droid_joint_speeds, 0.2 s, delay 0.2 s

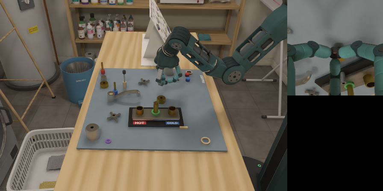R joints -22 30 101 -40 -110 -132, 519 101 75, 0 -1 -100, -66 75 0, 15, tips 0 -16 136, 14 8 136, -14 8 136. Torso joints 699. Base. Camera 390 1001 680, 19 -78 -60, -97 -25 1

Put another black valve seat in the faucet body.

[-0.28, -0.05, 0.17, 0.22, 0.07, -0.30, 1.00, 0.000, 0.000, 0.000, 0.000, 0.000, 0.000, 0.000, 0.000, 0.000, 0.000, 0.000, 0.000, 0.00]
